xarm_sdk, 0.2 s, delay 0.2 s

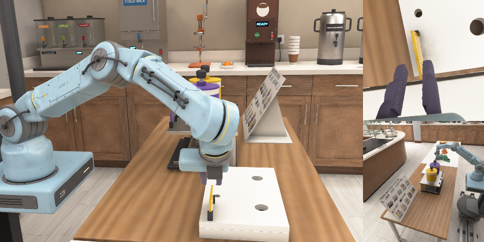R 658 -212 134, 0 50 -86, 100 0 -1, 22. Base. Camera 693 -954 477, -14 95 -26, 99 14 -3
arm.set_servo_cartesian([657.8, -212.2, 134.0, -179.6, -30.1, 89.7])
arm.set_gripper_position(260)
base.move(0.0, 0.0, 0.0)

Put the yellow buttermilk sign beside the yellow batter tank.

arm.set_servo_cartesian([661.0, -220.6, 132.0, -179.8, -30.1, 89.7])
base.move(0.0, 0.2, 0.0)
